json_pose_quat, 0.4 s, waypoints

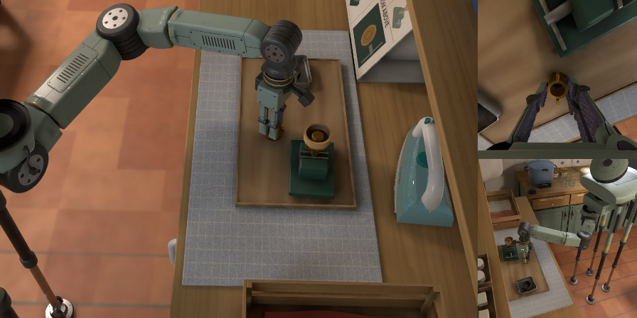R 793 20 44, 0 0 -100, -74 -67 0, 32. Base. Camera 462 -837 1101, 17 58 -79, 96 -26 1
{"arm": {"position": [0.793, 0.020, 0.044], "rotation": [0.001, -0.914, 0.405, 0.001], "gripper": 0.032}, "base": [0.000, 0.000, 0.000]}

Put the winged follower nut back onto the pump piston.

{"arm": {"position": [0.797, 0.012, 0.081], "rotation": [0.000, -0.913, 0.409, 0.002], "gripper": 0.023}}
